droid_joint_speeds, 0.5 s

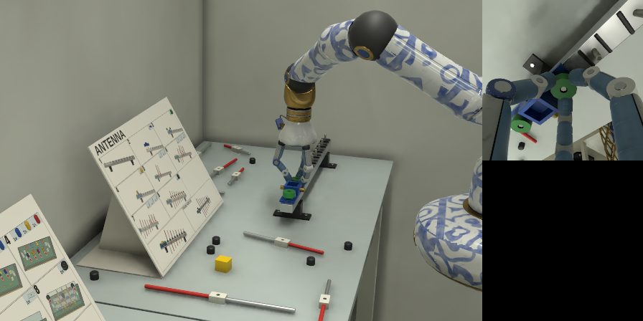R joints -16 55 -55 94 51 60 111, 529 -176 85, -1 1 -100, -98 -22 1, 21, tips 0 -16 145, 17 6 146, -16 13 146. Torso joints 593. Base. Camera 198 1488 713, 26 -91 -33, -96 -28 2

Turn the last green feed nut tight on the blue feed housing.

[0.00, 0.00, 0.00, 0.01, 0.01, -0.02, -0.25, 0.84, -0.004, -0.054, 0.032, 0.088, 0.003, 0.055, -0.053, 0.072, 0.059, 0.001, 0.000, 0.000, 0.000]
